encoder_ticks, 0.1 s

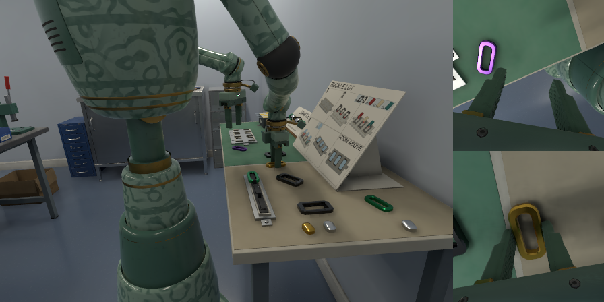R joints 29 23 -63 67 60 -77 97, 378 -184 813, 0 0 -100, -55 -84 0, 32. L joints 55 9 -96 81 82 -89 27, 351 -5 933, 0 0 -100, -98 -20 0, 52. Torso joints 539. Base. Camera -308 -702 1156, 62 71 -33, 74 -67 -5
2373,2304,1328,2805,2731,1167,3149,32,2675,2147,951,2974,2977,1039,2355,52,539,0,0,2048

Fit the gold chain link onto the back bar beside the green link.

2373,2309,1329,2818,2734,1157,3156,23,2675,2147,951,2974,2977,1039,2355,52,539,0,0,2048
